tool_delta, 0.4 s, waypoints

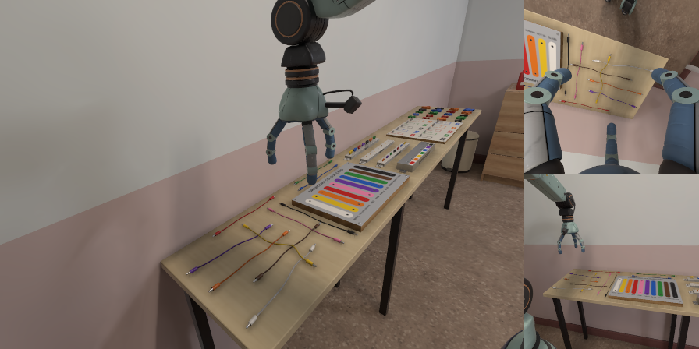R 66 212 499, 0 100 0, -84 0 -54, 125, tips 0 -71 147, 61 35 147, -61 35 147. Base. Camera 495, -4 42 91, 100 9 0

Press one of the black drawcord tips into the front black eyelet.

R500500500500500500472t500510499i484491499m516491499
